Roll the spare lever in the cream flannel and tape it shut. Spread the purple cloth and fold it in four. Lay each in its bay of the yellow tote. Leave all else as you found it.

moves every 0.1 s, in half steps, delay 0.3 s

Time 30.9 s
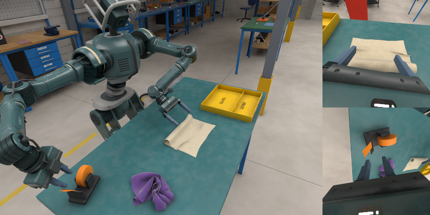C532 R414637355527591532514464592034e370584407 L520660465574544449441508420110e532593527

Le493504493
hold
L500500500501500502500
R500500500500502500500 L502500499
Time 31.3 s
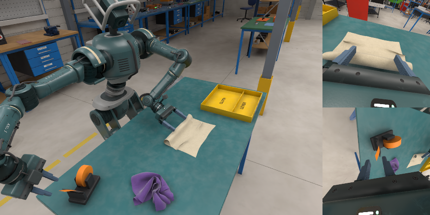C532 R409638351528590533519461590034e373585406 L518665464577537448443501418110e525595519

L512502493
L522504486
L517510489
L508516495
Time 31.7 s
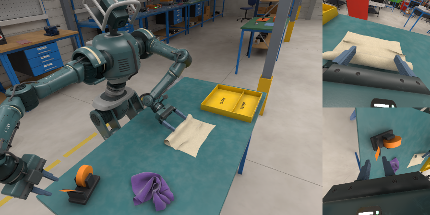C532 R409638351528590533519461590034e373585406 L519665463576538448443501418110e526594520

L512520490
L523520483
L529520479
L528522480
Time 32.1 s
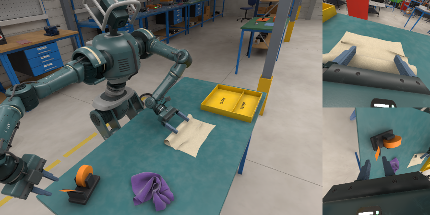C532 R409638351528590533519461590034e373585406 L522668461577538448443501417110e526596520

L529522482
L527520483
L527516483
L527514483
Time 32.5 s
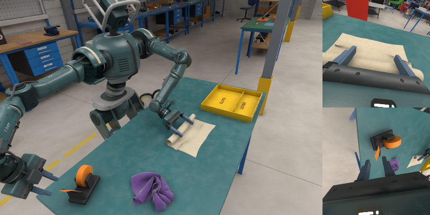C532 R409638351528590533519461590034e373585406 L529670456577536448444500417110e525596519

L529516482
L529516482
L529514482
L527516483
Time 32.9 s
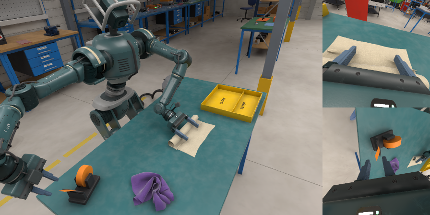C532 R409638351528590533519461590034e373585406 L535671451577537448444500417110e525596520

L517512489
hold
hold
hold
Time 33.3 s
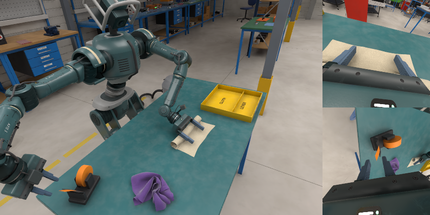C532 R409638351528590533519461590034e373585406 L540673448577538448444500417110e525596520

L498484501e499478494
L495464503e501462494
L478456514e506464501
L457466529e503476501
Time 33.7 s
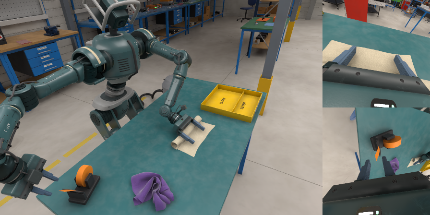C532 R409638351528590533519461590034e373585406 L540672448576539448443500418110e525595519

L447478536499500498500e498486497
L449488535e499496498
L467504523499500498500e494508494
L488516510
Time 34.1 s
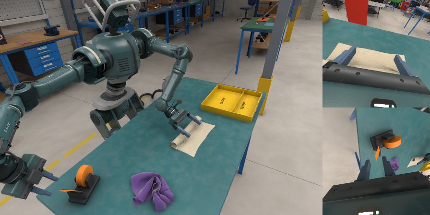C532 R409637351528590533519461590034e373585406 L533664453576538448443501418110e526588519

L497516502
hold
hold
hold
